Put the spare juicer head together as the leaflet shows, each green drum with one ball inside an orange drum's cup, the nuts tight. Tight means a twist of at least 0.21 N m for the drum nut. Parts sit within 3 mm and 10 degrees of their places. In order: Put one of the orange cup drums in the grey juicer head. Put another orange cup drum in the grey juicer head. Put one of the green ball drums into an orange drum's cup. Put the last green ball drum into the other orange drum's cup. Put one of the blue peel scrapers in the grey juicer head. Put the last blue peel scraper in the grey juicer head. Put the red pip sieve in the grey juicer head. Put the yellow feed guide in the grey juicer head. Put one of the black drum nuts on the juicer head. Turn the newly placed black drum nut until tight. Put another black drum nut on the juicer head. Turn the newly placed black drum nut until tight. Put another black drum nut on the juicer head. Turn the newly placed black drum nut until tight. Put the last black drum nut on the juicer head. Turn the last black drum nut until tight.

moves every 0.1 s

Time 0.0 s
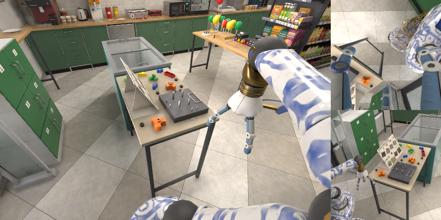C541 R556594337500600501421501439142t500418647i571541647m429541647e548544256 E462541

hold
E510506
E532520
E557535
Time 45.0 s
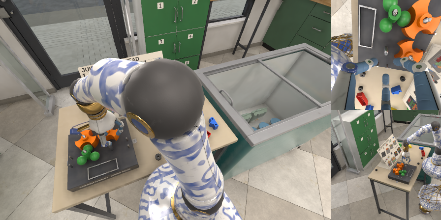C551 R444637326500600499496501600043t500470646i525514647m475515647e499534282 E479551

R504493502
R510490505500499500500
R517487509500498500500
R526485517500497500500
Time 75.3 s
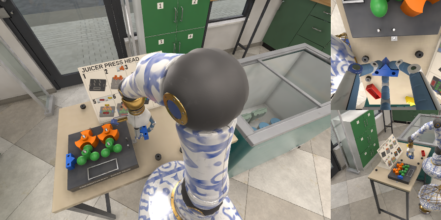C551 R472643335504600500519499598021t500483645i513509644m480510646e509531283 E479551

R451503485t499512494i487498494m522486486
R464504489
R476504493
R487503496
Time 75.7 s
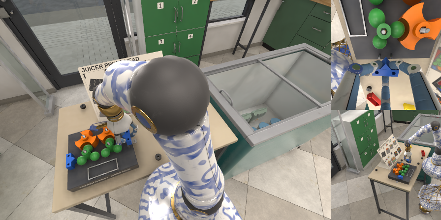C551 R457644331504600500519499598021t500483645i513509644m480510646e501533283 E479551

R494502499
R498502500
R499502500t499512494i488498495m523486486
Rt499512494
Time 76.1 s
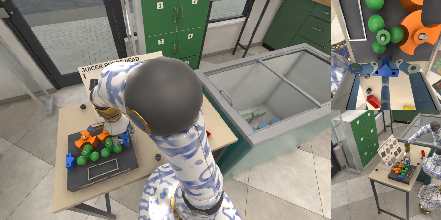C551 R455646330503600500519499598021t500483645i513509644m480510646e499534284 E479551

Rt499512494
R501500500t499512494
Rt499512494i488499495
Rt499512494
Rt498512494
Rt498512494
Rt498512495
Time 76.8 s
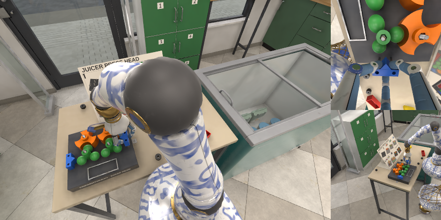C551 R455646330503600500519499598021t500483645i514509644m480511646e499534284 E479551

R500500500t498512495
R500502499501496499500t498512495
R500504498501492499500t498511494
R499506498t498511494m523485485
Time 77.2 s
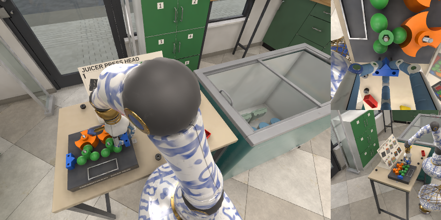C551 R455647330504600501513498599021t500483645i514509644m481511646e499534284 E479551

R500506499501498500500t498511494
R500506500t498511494
R500505500t498511494i488500495
R500505500t498511495i488500496
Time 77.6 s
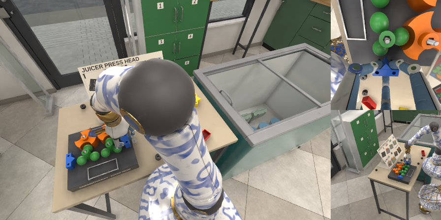C551 R455650329504600502512497599021t500483645i514509644m481511646e497534284 E479551

R500505500t498511495
Rt498511495m523484485
Rt498511495i488500495
Rt498511495
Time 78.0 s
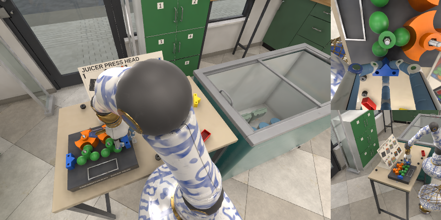C551 R455651329504600502512497599022t500483645i514509645m481511646e496535284 E479551

Rt498511495
Rt498511495
Rt498511495
Rt498511495
Rt498511495
Rt498511495
R500501500t498511495i488501496
R500503500t498511495
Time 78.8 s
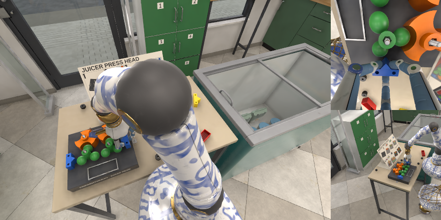C551 R455651329504600502512497599022t500483645i514509645m481511646e496535284 E479551

R500505500t498511495
R500506500t498511495
R500507500t498511495
R500507500t498511495
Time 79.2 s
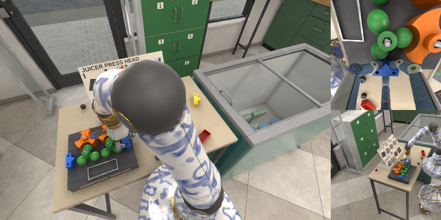C551 R455654329504600502512497599022t500483645i514509645m481511646e495536285 E479551

R500506500t498511495
R500504500t499508496i492499497m518488489
R500501500t500503499i497500499m507496497
R500499500t500499500i501500500m499500500
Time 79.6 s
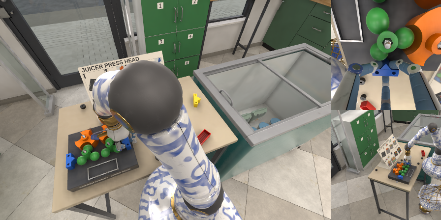C551 R455655329504600502512497599023t500482645i514509645m480511646e494536286 E479551

Rt500499500i501501500m499500500
R500499500t500498500i502501500m499500500
R500498500t500498500i502502500m499501500
R500496500t500494500i506504500m497502499
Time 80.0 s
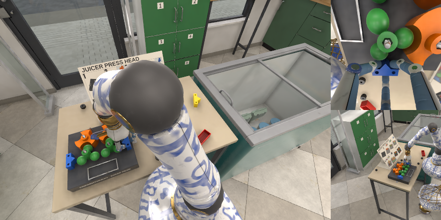C551 R455654329504600502512497599028t500480645i516510645m477512647e494536285 E479551

R500491500t500492501i507504501m496503500
R501486500t500494501m497502500
R502483500i504502501m500501500
R504483501t500496500i505502501m499501500
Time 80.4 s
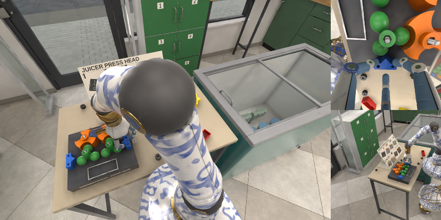C551 R455649329503600502512497599039t500473646i523514646m475515646e497534284 E479551

R509486501t500491500i509505501m494504500
R517490502499501500500t500486500i513507500m489506500
R528494503499502500500t500485500i514508500m487508500
R539497504t500489500
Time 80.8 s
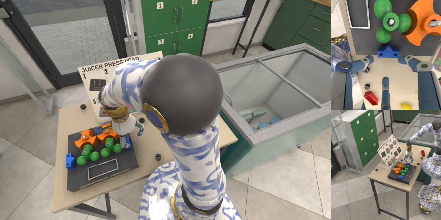C551 R462645330503600502513498599063t500460646i534520646m466520647e505532283 E479551

R549500505500502500500m494503500
R556502506500503500500
R560504506499503500500
R562506506499503500500
